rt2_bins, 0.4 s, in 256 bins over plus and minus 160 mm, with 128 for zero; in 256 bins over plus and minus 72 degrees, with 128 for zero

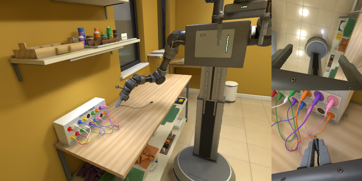R 379 -641 140, 42 -44 -79, -73 -69 -1, 12. L 574 128 642, 0 0 -100, 0 -100 0, 110. Base. Camera 1245 120 717, -77 -51 -38, -52 85 -8

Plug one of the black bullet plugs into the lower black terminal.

0 160 114 124 129 128 73 255 128 128 128 128 128 128 0 128 128 128
